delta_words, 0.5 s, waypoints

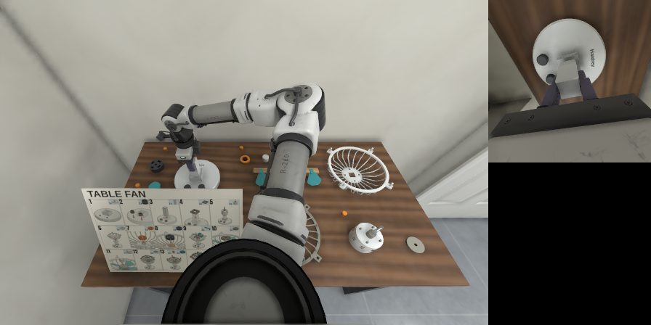R -198 587 458, 1 100 0, -2 0 100, 33. Base. Head 0 52. Camera 699, 0 78 62, 100 0 0

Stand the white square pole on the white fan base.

R down 1 tipaway 0 open 16 B500500500 E499499
